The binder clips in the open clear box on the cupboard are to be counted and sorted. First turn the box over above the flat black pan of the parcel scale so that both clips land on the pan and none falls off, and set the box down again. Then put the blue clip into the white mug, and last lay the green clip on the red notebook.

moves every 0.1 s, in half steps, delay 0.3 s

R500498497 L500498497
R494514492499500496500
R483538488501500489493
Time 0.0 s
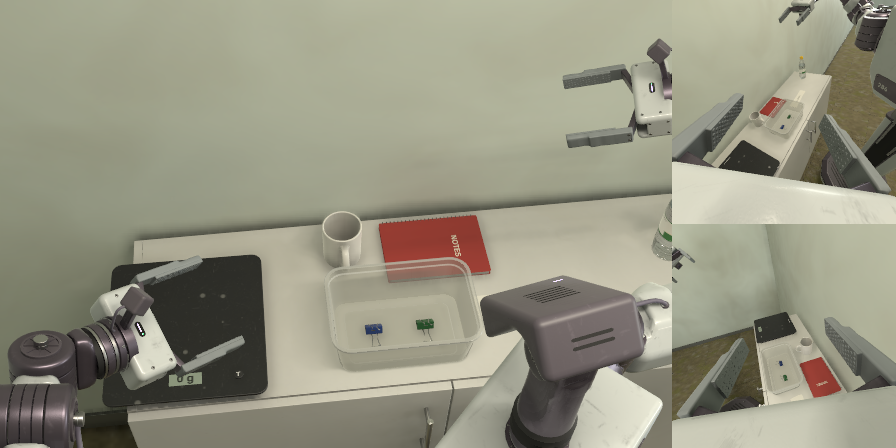C550 R585731495406531513510489599104e665743433 L461730409572532561548541422104e428733307

R472568484500498482500 L501500494
R461590480501498476488
R455604480500498474500
R452608480500498472484e496508517
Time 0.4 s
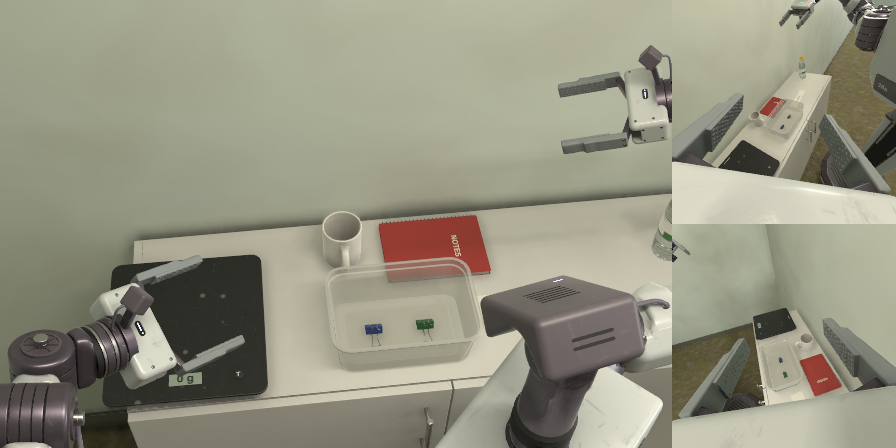C550 R582738494408537513509488599097e666743432 L461730409572533561548541422104e428733307

R452608480500496472500
R454606481500498472483
R454604481501498473500
R452604480501498473486
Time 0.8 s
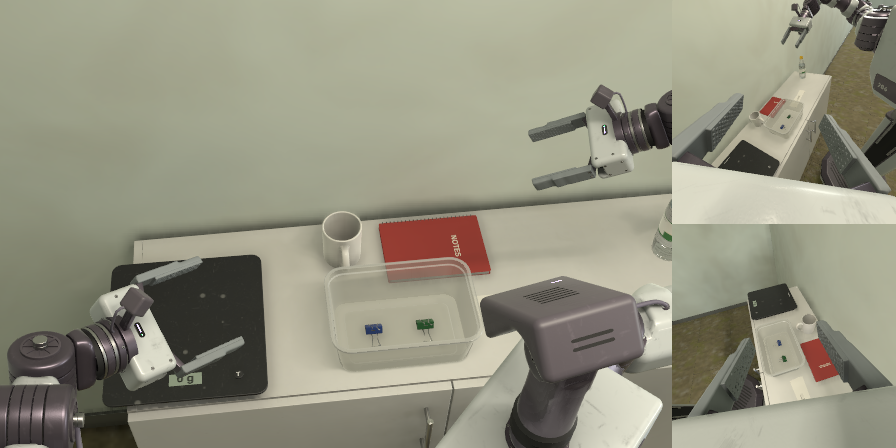C550 R572759491416554511504487599076e665745434 L461730409572533561548541422104e428733307

R449604482500498474500e475492554
R450604489500498474490e464494566
R448604493500498474500e455492578
R447600492501498476495e448494582
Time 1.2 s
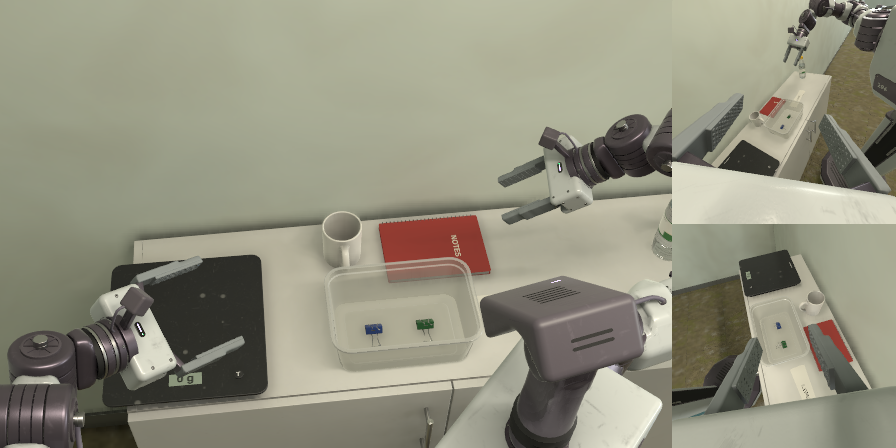C550 R563780488427568510500486599058e662743442 L461730409572533561548541422104e428733307

R446598485501500476500
R445596478502500477500
R443594469501498479500 L502498496
R444590460501498479500
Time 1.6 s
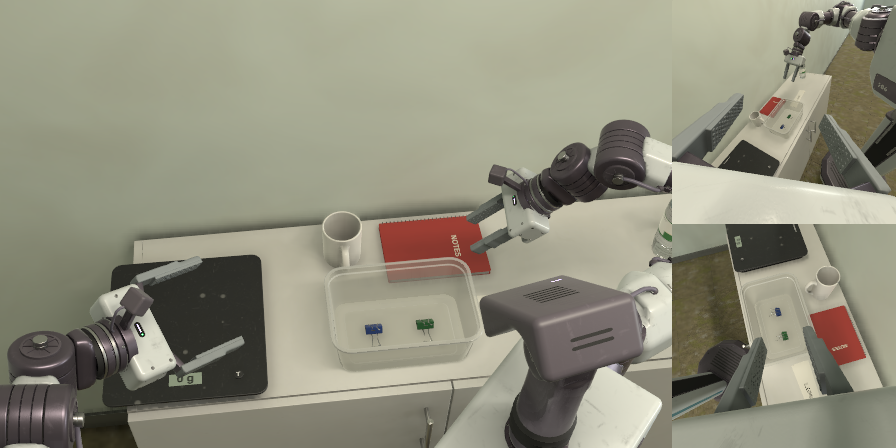C550 R552801486440579508496487599048e652742457 L461730409572533561548541422104e428733307

R445584449501498479500
R451578437501500479500
R460568429500500482500
R470556426500498482500
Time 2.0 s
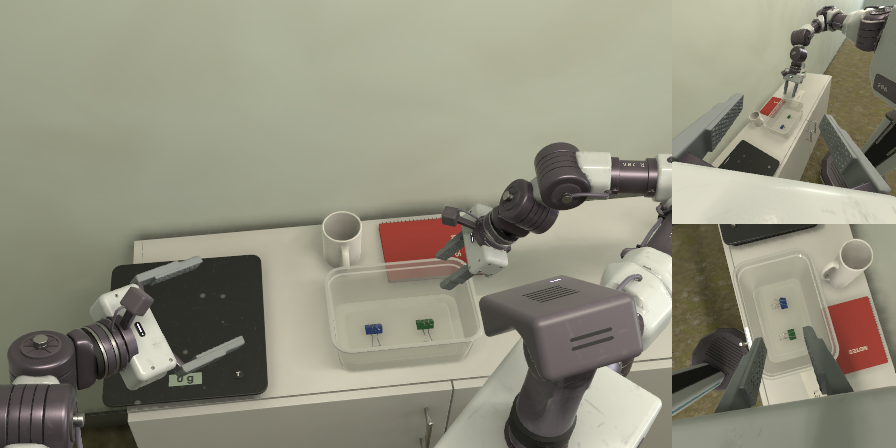C550 R541820479452587508493487599048e635743473 L461730409572533561548541422104e428733307

R482544434500498484500
R490532446500498487500
R495518465501500492500
R499506483
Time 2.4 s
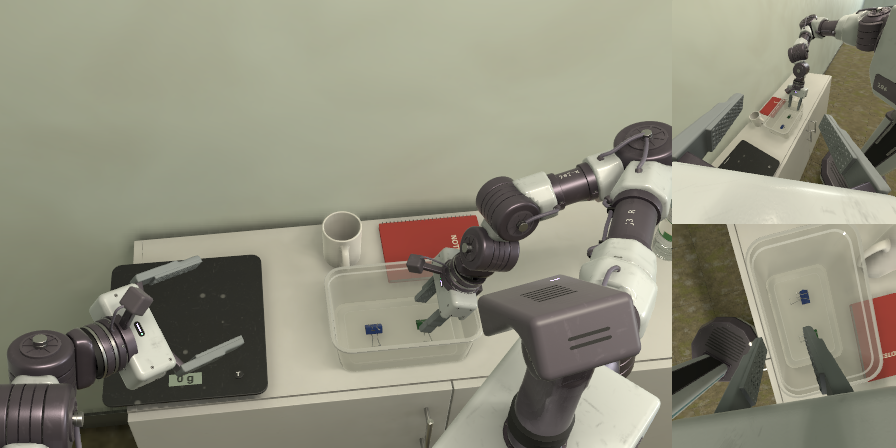C550 R534832466463593507491488599048e613748485 L461730409572533561548541422104e428733307

hold
hold
hold
hold
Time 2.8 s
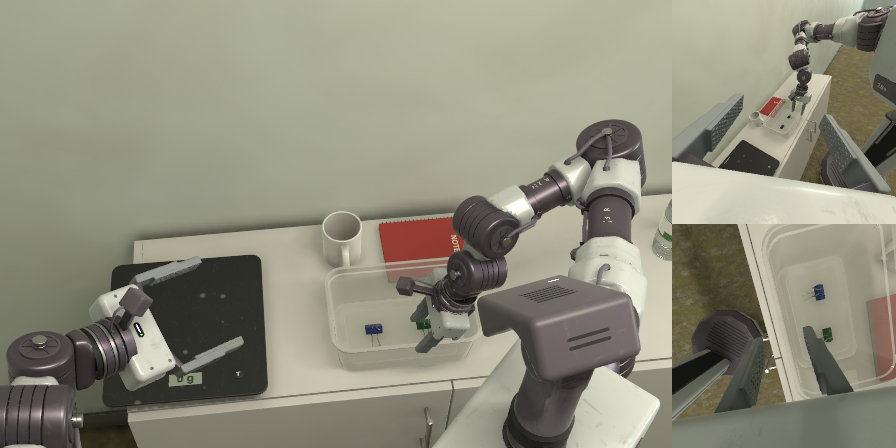C550 R533834461467594508490488599048e606749487 L461730409572532561548541422104e428733307

hold
R500498497
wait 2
R500502497e494498502
R494522499e491506505
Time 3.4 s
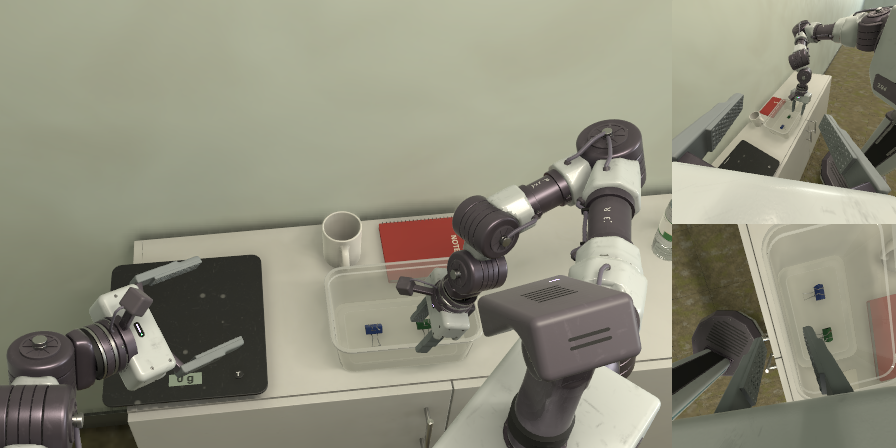C550 R533834461467594508490488599048e606749487 L461730409572532561548541422104e428733307

R486542501500500500496e483520504
R481560502e477532503
R477568503498500501492e476538499
R477568503
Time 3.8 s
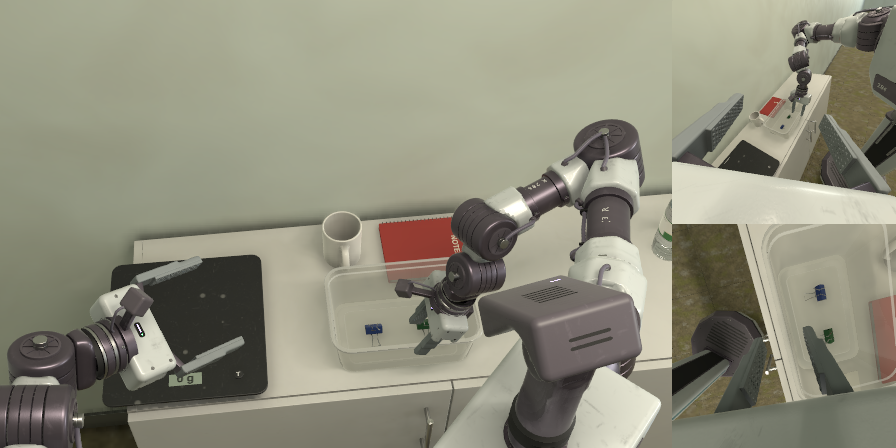C550 R532838461467594508490488599047e604751487 L461730409572532561548541422104e428733307

R478560502500500500494
R483548501
R488534502
R496518501
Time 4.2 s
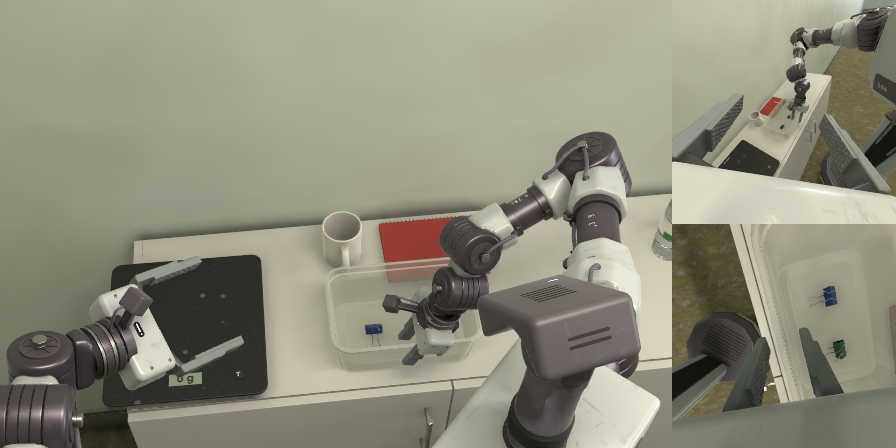C550 R527852462467594507490489599034e599758487 L461730409572533561548541422104e428733307

hold
hold
R500498497501500502466
hold
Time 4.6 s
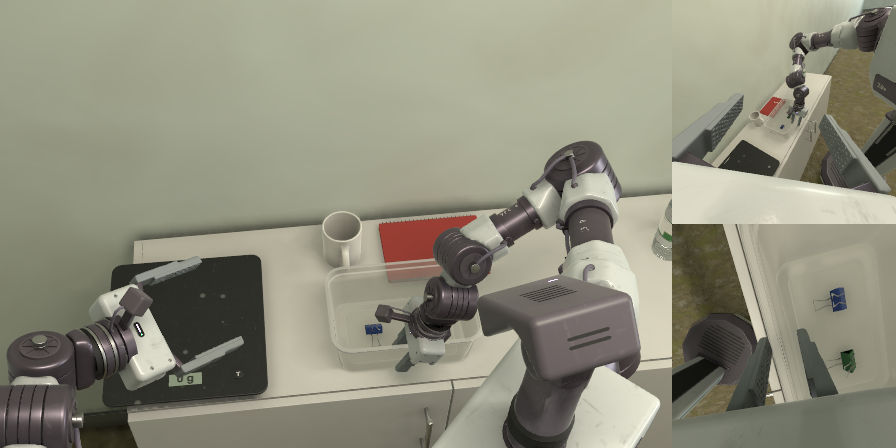C550 R526857463467594507490489599034e597761487 L461730409572532561548541422104e428733307

hold
hold
hold
hold
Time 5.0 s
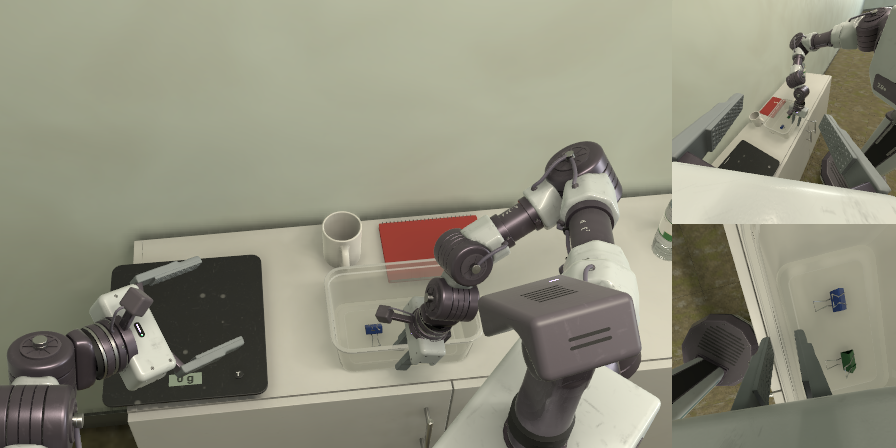C550 R525857462467594508490488599019e597761487 L461730409572532561548541422104e428733307

hold
hold
hold
hold
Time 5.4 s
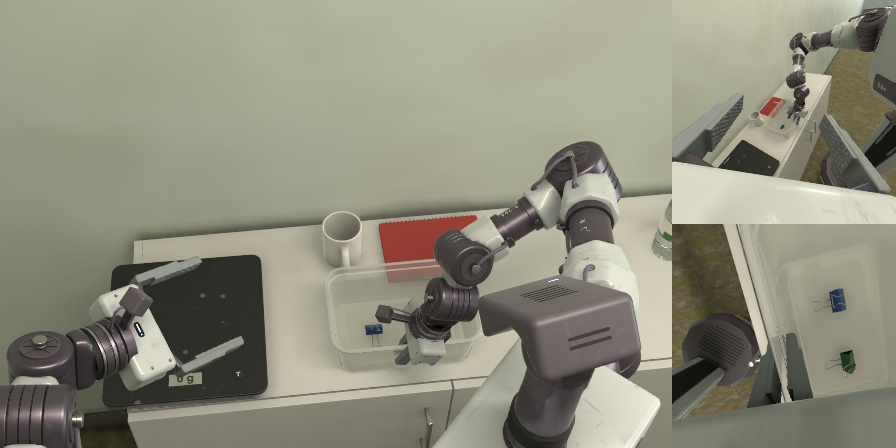C550 R525857462467594508490489599008e597761487 L461730409572532561548541422104e428733307

R500474500496502501500
R497450500492504499500
R487430497486514499500
R480428491480522498500
R469432487477528501500
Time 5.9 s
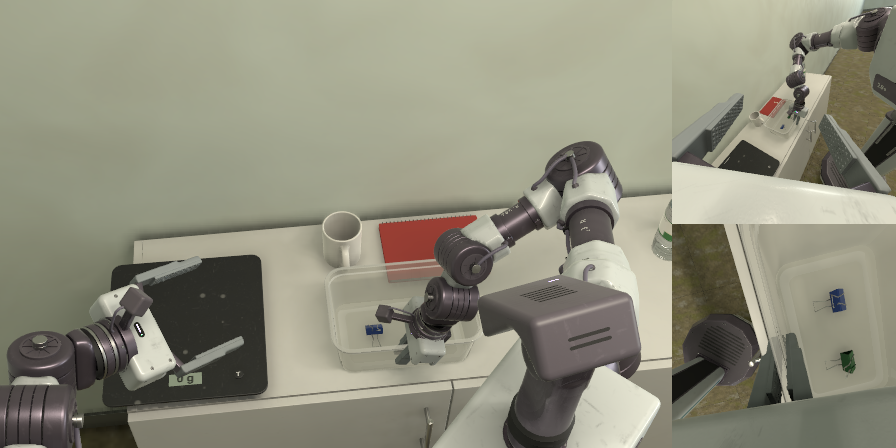C550 R525854463466594506491491599008e598759487 L461730409572532561548541422104e428733307

R460442486476530502500
R450448487474530503500e467476507
R440450487473530504500e461476506
R430452485474530506500
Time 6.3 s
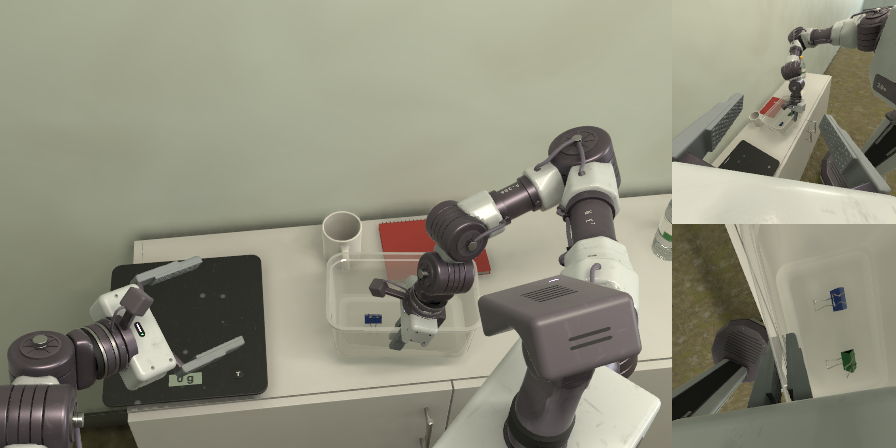C550 R521841461467594498507505600008e595753489 L461730409572532561548541422104e428733307

R420452485472530507500
R412452487475528510500
R406452492475528510500
R398454496476530512500
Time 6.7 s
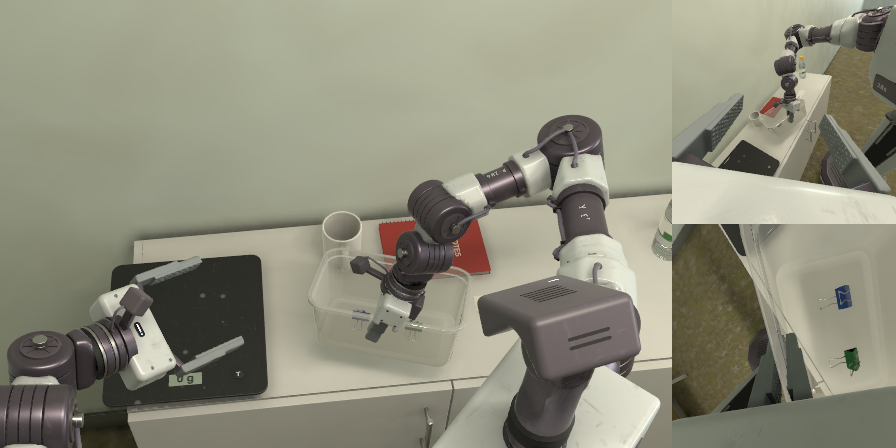C550 R508832458463592487527524593008e588749490 L461730409572532561548541422104e428733307

R393452499477532513500
R387454504479532515500
R385456509480530516500
R382460514478530518500
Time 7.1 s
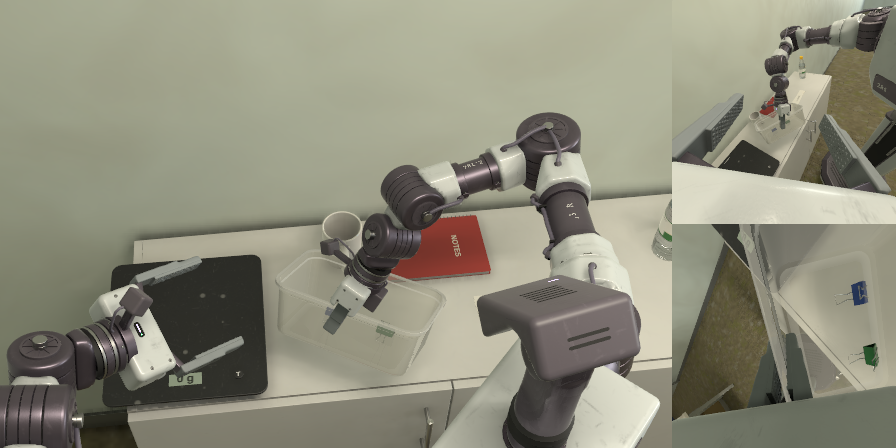C550 R488823457453586480543542580008e578749490 L461730409572532561548541422104e428733307

R383464521481532518500e440510490
R382470527482532520500
R382476532484534521500
R384478538484534521500
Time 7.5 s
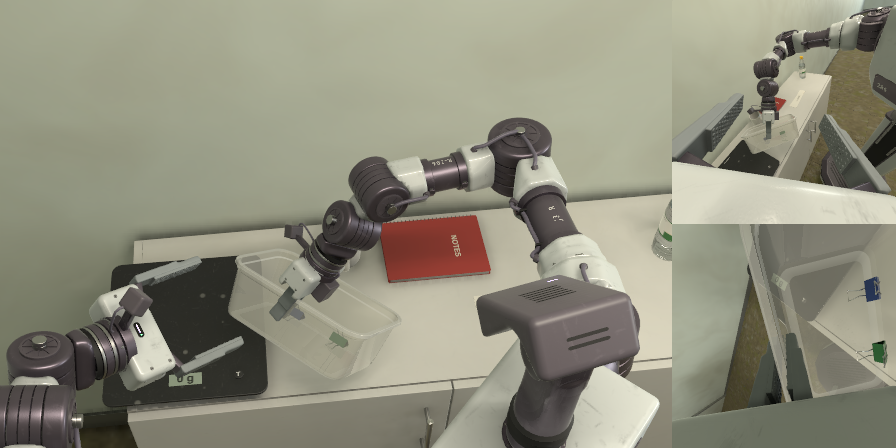C550 R465815459440577478552559562008e566751489 L461730409572532561548541422104e428733307

R391482543484532521500
R396482547486532524500
R403486549487532526500
R412488554487532526500
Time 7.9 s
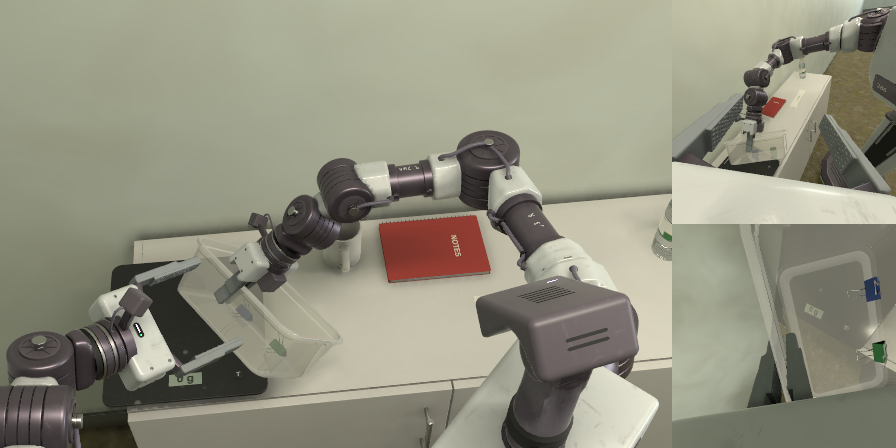C550 R441810466426566484555572541008e554756485 L461730409572532561548541422104e428733307

R421488555489530527500
R436492555490530529500
R449494555491530530500
R469496551491528530500
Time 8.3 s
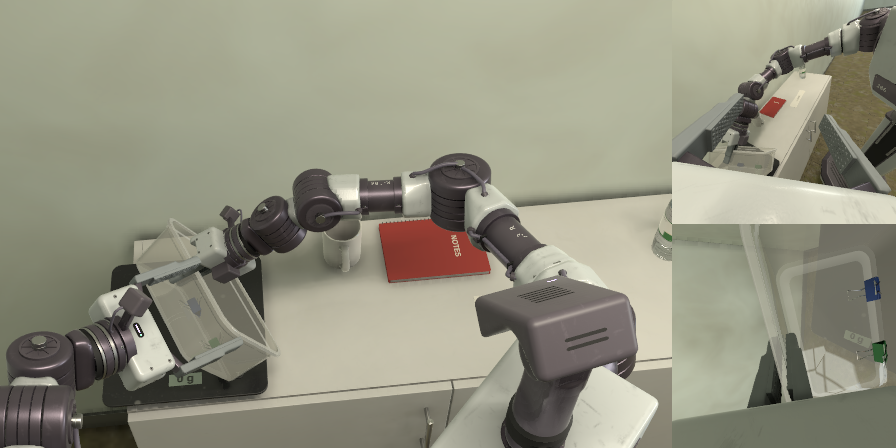C550 R421808476414551495549584522008e545764479 L461730409572532561548541422104e428733307

R486496545493526532500
R507498541492524535500
R527498532495520538500e523560481
R547500526496516539500
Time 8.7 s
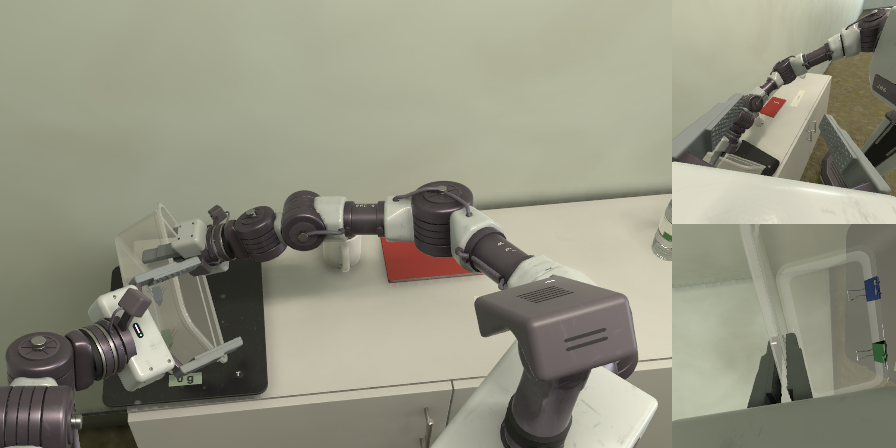C550 R411807486406533509534594508008e542774474 L461730409572532561548541422104e428733307

R561498517496512539500
R563500511496508537500
R559498506497504534500
R552498504497502531500
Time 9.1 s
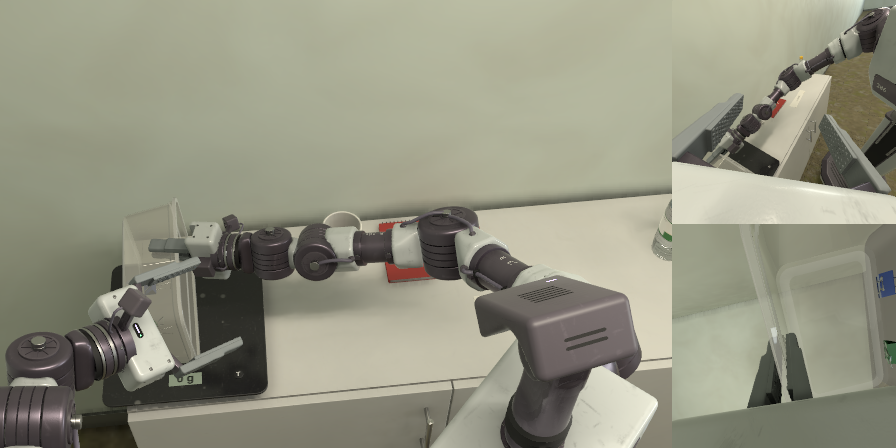C550 R416807492402509520510600501008e550787471 L461730409572532561548541422104e428733307

R548498505497500531500
R544498503498500530500
R541500503497500528500
R538500502497500528500
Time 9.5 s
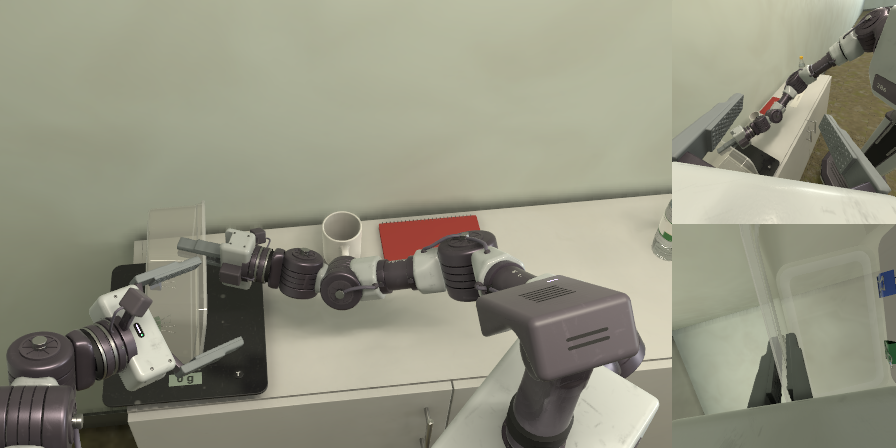C550 R427807493403488523488599498008e556796467 L461730409572532561548541422104e428733307

R535502502497500528500
R534504503497502528500
R533506502496502527500
R533506502497500525500
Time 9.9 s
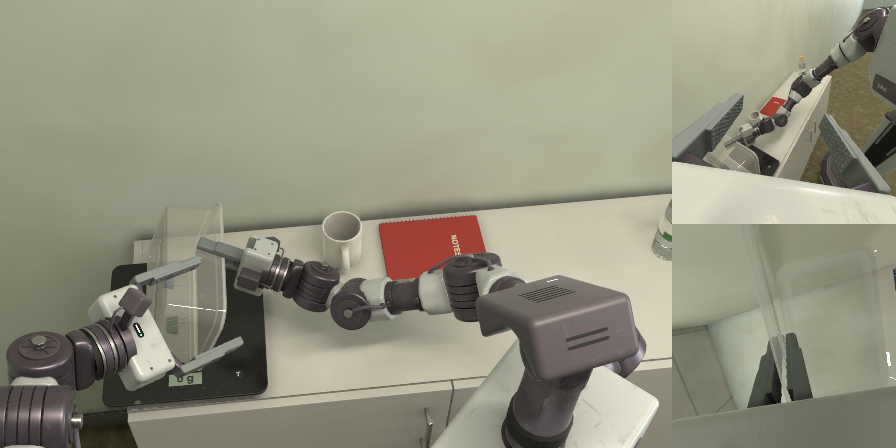C550 R435808494407470523469595496008e557803461 L461730409572532561548541422104e428733307

R530508502499500521500
R520506499
R510500497499502506500
hold
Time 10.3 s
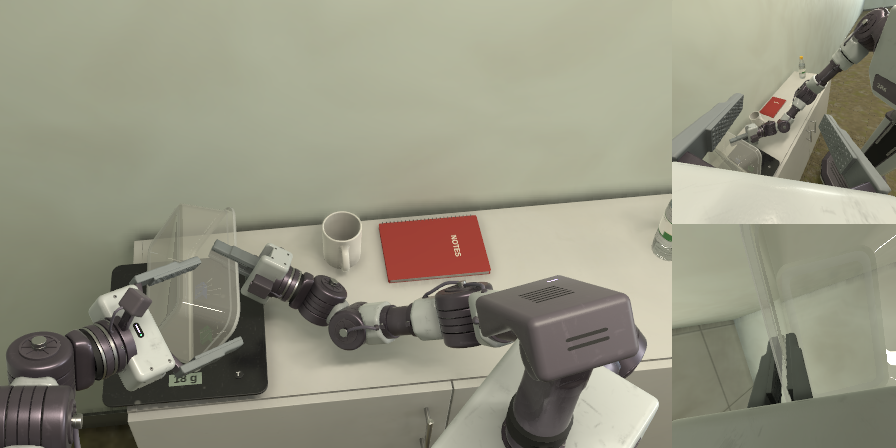C550 R441809495414455523453588495008e551809451 L461730409572532561548541422104e428733307

R504496499498500501500
hold
hold
R476484496500500500500
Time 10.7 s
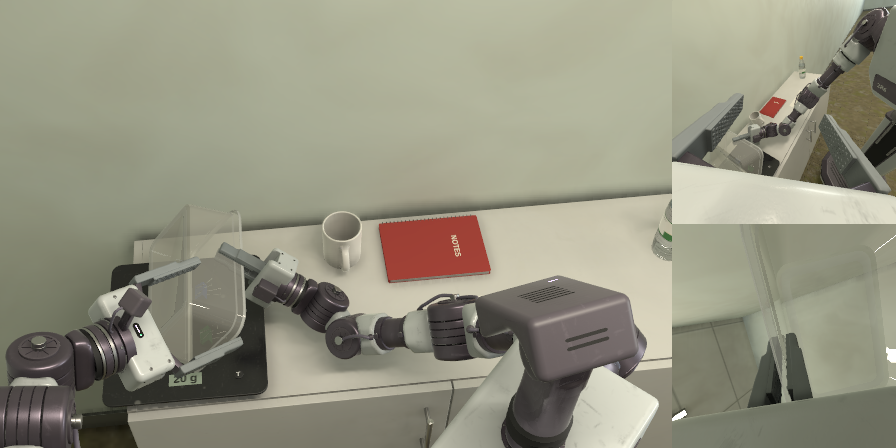C550 R442810495416452524450586495008e550810449 L461730409572532561548541422104e428733307

R449470495500500497500
R430450493501500486500
R428444491502500470500
R434448492504500461500
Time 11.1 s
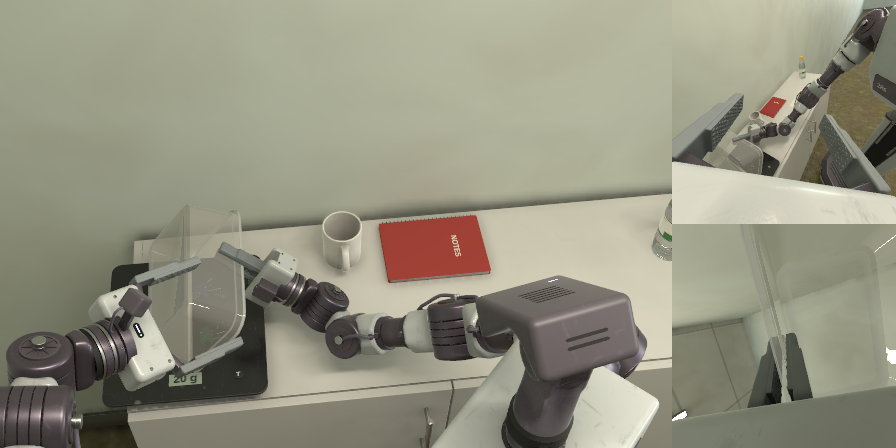C550 R439809495415452524450586494008e546808449 L461730409572532561548541422104e428733307

R438462491504498458500
R444478492504498458500
R446492490504498458500
R450504492506498457500
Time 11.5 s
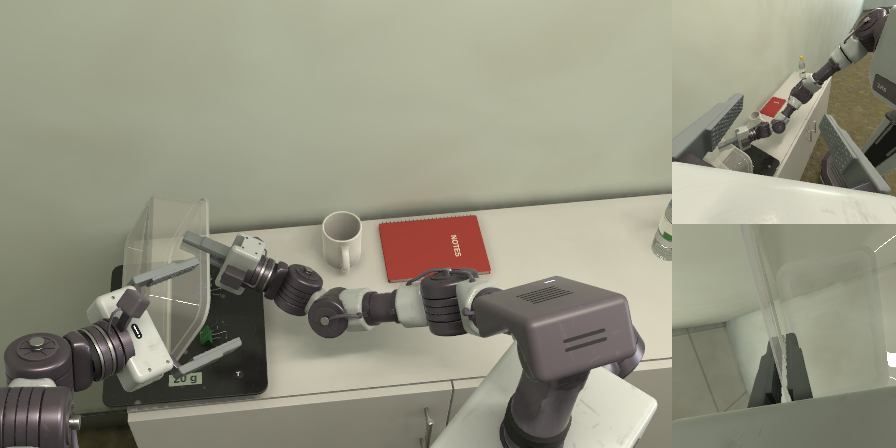C550 R425800493408470524468595496008e548797463 L461730409572532561548541422104e428733307

R454508491504498458500
R461512490504494458500
R469514484505490459500
R484514480507484461500
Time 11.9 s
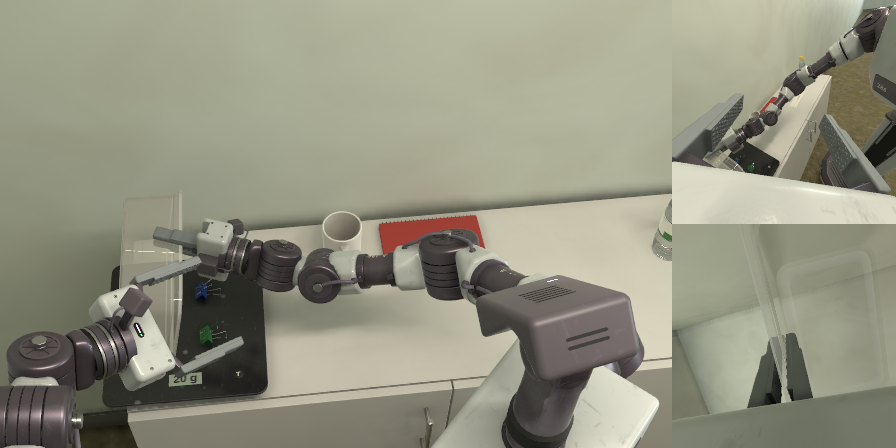C550 R413799492403497522497600499008e544785469 L461730409572532561548541422104e428733307

R499514470506480464500
R522516464508478465500e495442522
R540514454507476468500
R559514452509474470500
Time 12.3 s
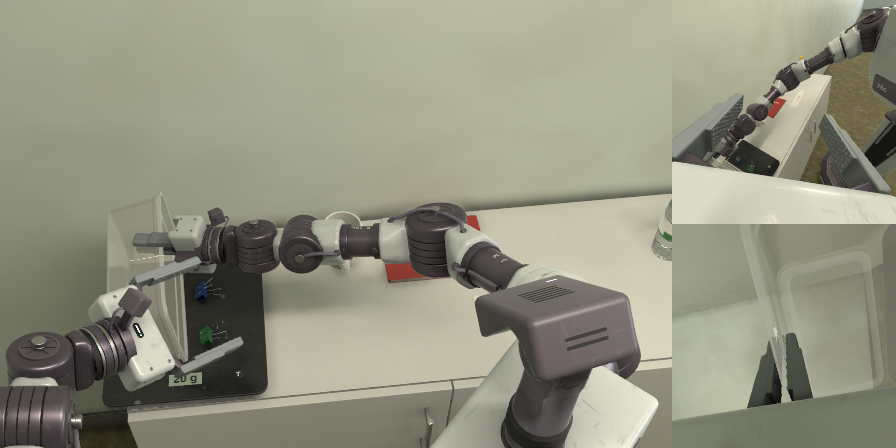C550 R407803489404523515524597504008e539774473 L461730409572532561548541422104e428733307

R571514447510470471500
R582512446513468471500
R589512445513468471500
R599512444514468473500
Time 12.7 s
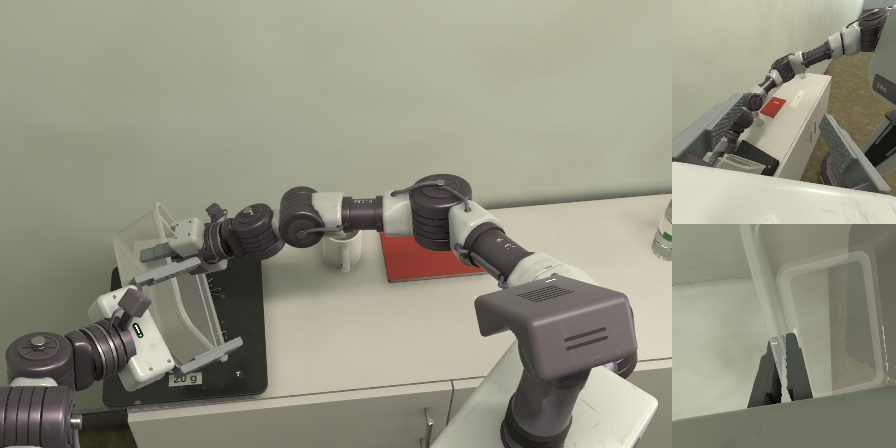C550 R415806480410544502543589516008e544764479 L461730409572532561548541422104e428733307

R605514448514468476500
R613516452515468477500e547460523
R618514455516468479500e551464521
R622516460516466479500e551466518
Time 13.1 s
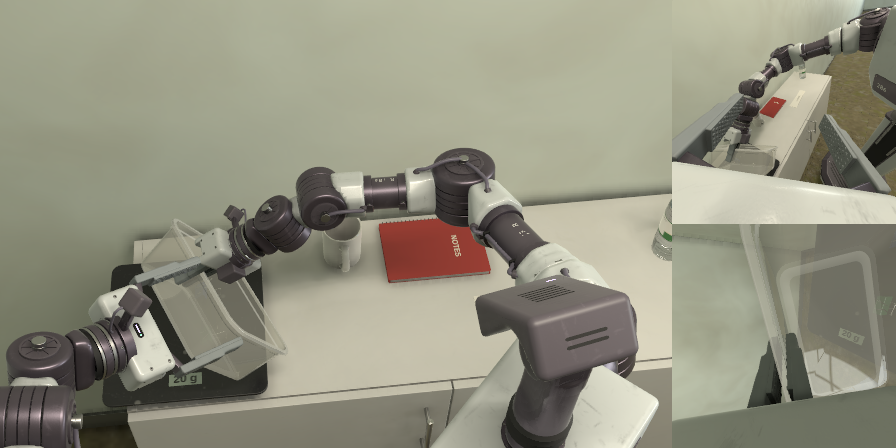C550 R433809470421560489554577534008e554757484 L461730409572532561548541422104e428733307

R626520464518466480500
R628528470520466481500
R626532474522466482500
R624538481522466482500
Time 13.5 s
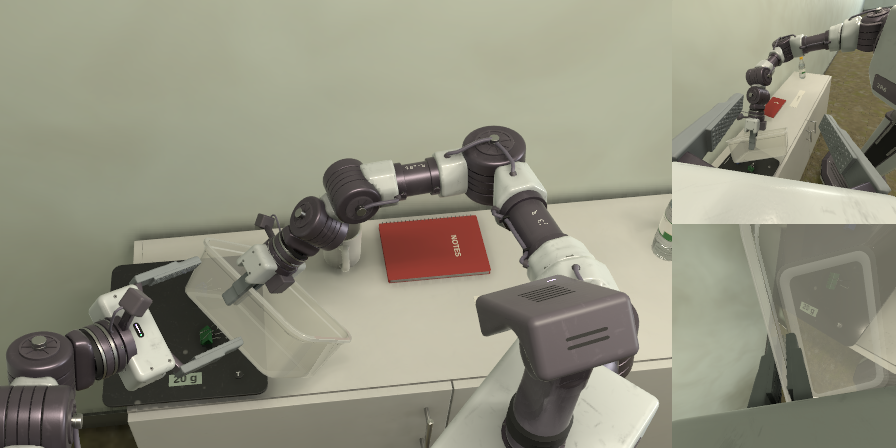C550 R456812462434573481555564554008e566750489 L461730409572532561548541422104e428733307

R621542486522466482500
R616544493523468484500
R611544497525468487500
R607544501525468490500
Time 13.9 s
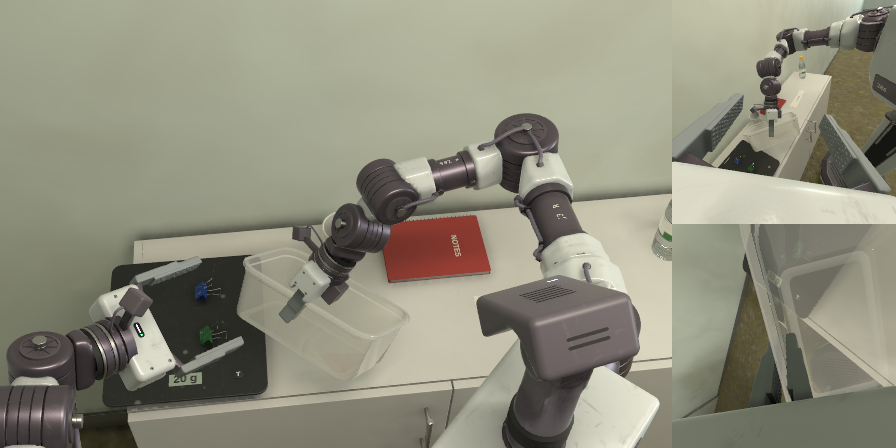C550 R481819458448583480547548574008e577748490 L461730409572532561548541422104e428733307

R599544504525468490500
R592546508527470488500
R581546511529470492500
R571546511531470493500e523508497
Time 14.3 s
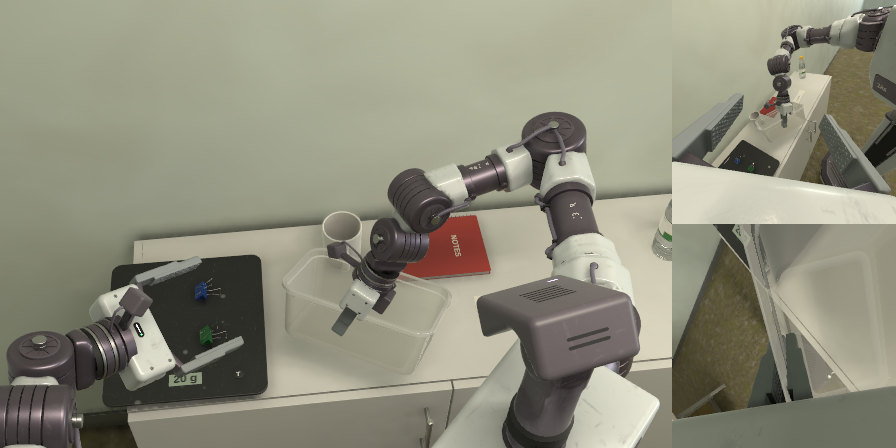C550 R502828458459590484532530590008e588749490 L461730409572532561548541422104e428733307

R560546510529470494500
R549548509526470497500
R539552510524470498500
R528558508523474499500
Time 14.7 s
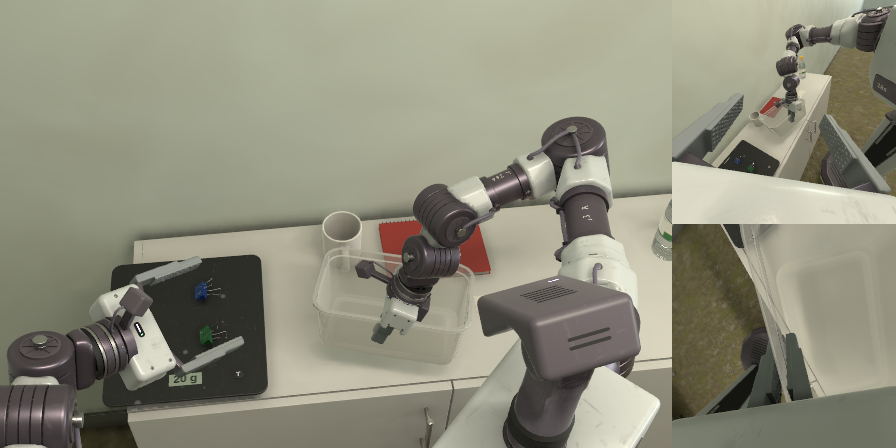C550 R518838460466594495513510599008e594751489 L461730409572532561548541422104e428733307

R519562508520480502500
R511554504514490501500
R508542501508496501526
R502522499
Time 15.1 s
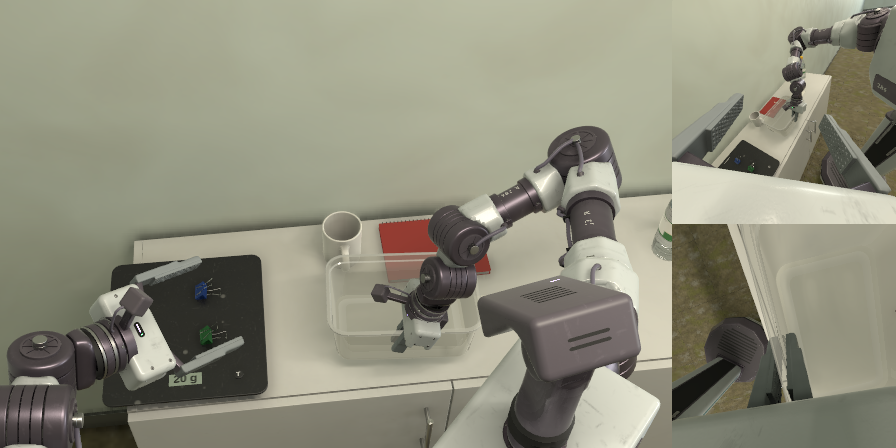C550 R524849462467594503493494600008e598757488 L461730409572532561548541422104e428733307

hold
hold
hold
hold
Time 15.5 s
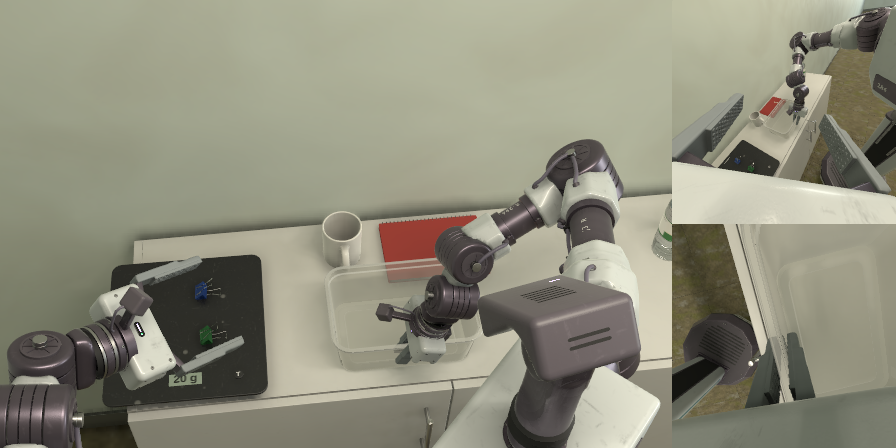C550 R525857463466594507490489599018e598761487 L461730409572532561548541422104e428733307

hold
hold
R512472495
R521444494
R529418492
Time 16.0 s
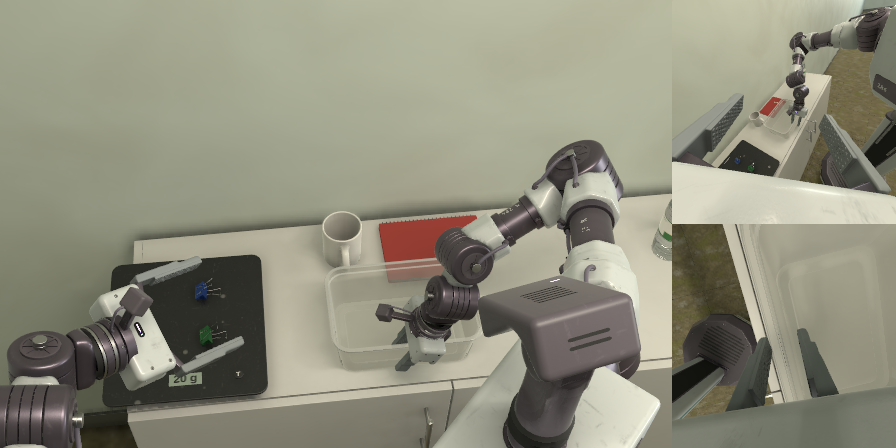C550 R525856463466594507490489599034e598761487 L461730409572532561548541422104e428733307

R528408493e520444502
R501408504500502500500
R466420518498502501503
R430434531497504503500
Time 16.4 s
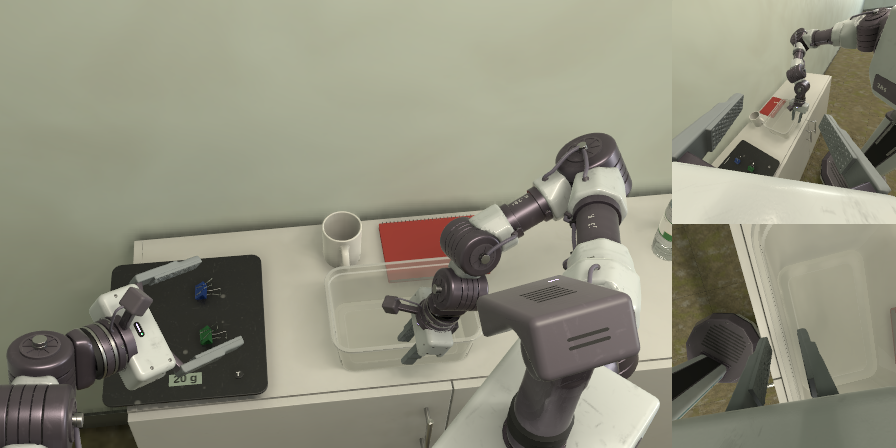C550 R530845462466594507490489599034e603753487 L461730409572532561548541422104e428733307

R406440540498506504507
R398446542499506506500
R399448541499506506504
R398450542499506506500e423474504
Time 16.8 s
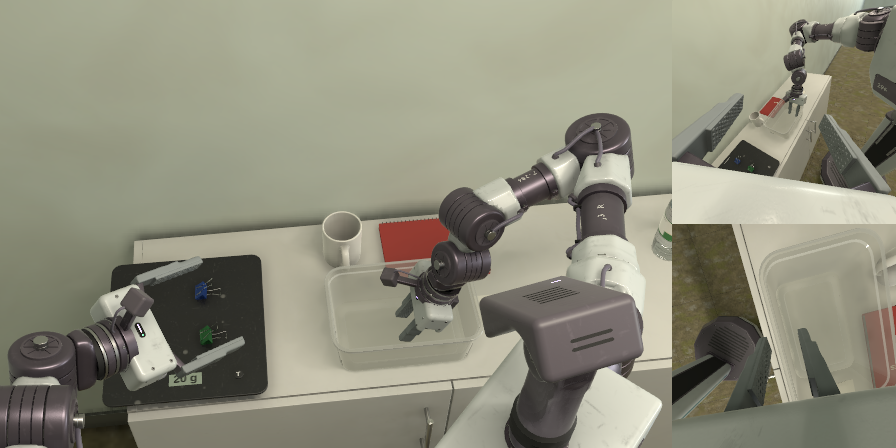C550 R521830466465593507492490599039e596745489 L461730409572532561548541422104e428733307

R396452544499506508504e424474502
R395456545499506508500
R397460545499506506504
R396460547499506506500
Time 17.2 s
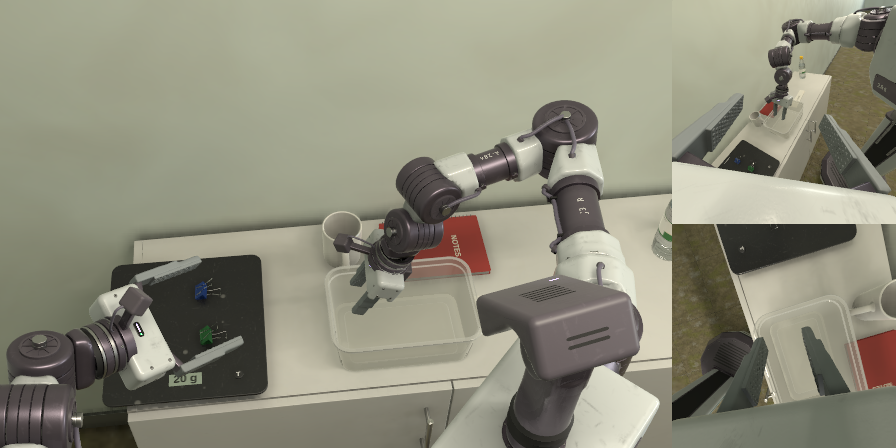C550 R501820475462592507497491600046e581740490 L461729409572532561548541422104e428732307

R395466545499506508500
R395468545499506508500
R393470546501506507500
R393474546501506507500
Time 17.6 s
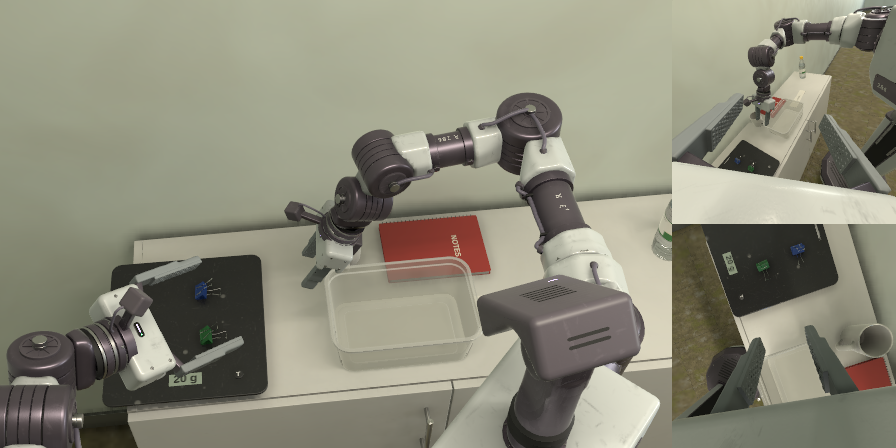C550 R480813484458591508501492600053e566737489 L461730409572532561548541422104e428733307

R394478548499508508503
R400482546501508507503
R414484540501506507500
R430486531502504506500
